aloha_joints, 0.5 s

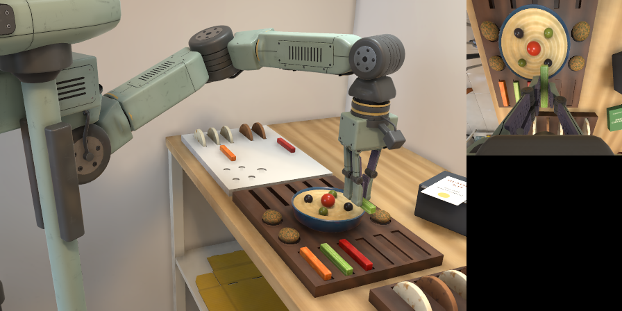R joints 5 110 84 92 70 95 22, 532 -422 112, 0 0 -100, 85 -52 0, 13. Torso joints 618. Base. Camera -270 -729 517, 74 55 -38, 60 -80 2
[0.089, 1.920, 1.460, 1.610, 1.214, 1.665, 0.387, 0.11, 0.618, 0.000, 0.000, 0.000]

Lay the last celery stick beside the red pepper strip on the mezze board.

[0.235, 1.861, 1.552, 1.567, 1.280, 1.588, 0.315, 0.10, 0.619, 0.000, 0.000, 0.000]
